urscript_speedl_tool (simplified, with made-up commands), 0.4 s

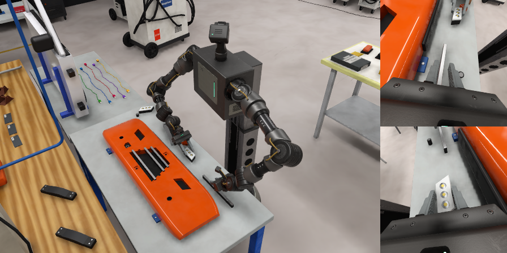R -62 1318 1380, 45 59 -67, -83 1 -55, 39. L 74 1292 1122, -43 63 64, 83 0 56, 24. Base. Camera 1344, -3 63 78, 100 4 0

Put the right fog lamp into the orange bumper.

right: speedl(in_tool([0.056, 0.005, -0.053, 0.00, 0.00, 0.00]), a=5)
right: rq_move(255)
left: speedl(in_tool([0.000, 0.000, 0.000, 0.00, 0.00, 0.00]), a=5)
left: rq_move(199)
set_base([0.000, 0.000, 0.000])
